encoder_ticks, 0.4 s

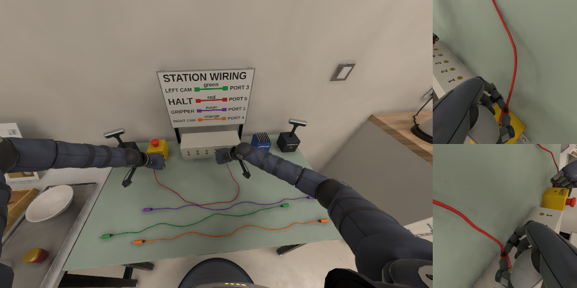R joints 47 29 -65 84 45 -47 -60, 627 -98 43, 66 -22 -72, -2 95 -31, 3, tips 18 33 107, 18 58 108, 6 45 62, -10 43 56, -22 42 51. L joints 95 39 -141 86 56 -12 -31, 623 280 41, 65 35 -67, 1 88 47, 3, tips 18 -33 106, 18 -58 108, 6 -45 62, -10 -43 56, -22 -41 51. Torso joints 750. Base. Camera 131 -6 663, 70 -6 -71, -8 -100 0
2583,2380,1305,3007,2556,1513,1368,3,18,33,107,18,58,108,6,45,62,-10,43,56,-22,42,51,3128,2491,440,3025,2685,1915,1691,3,18,-33,106,18,-58,108,6,-45,62,-10,-43,56,-22,-41,51,750,0,0,2048

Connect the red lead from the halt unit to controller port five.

2594,2378,1301,2985,2598,1522,1325,0,18,39,104,19,52,105,6,45,63,-10,43,56,-21,42,51,3055,2551,563,3035,2609,1871,1647,0,18,-38,104,19,-52,105,6,-45,62,-10,-43,56,-21,-41,51,748,0,0,2048
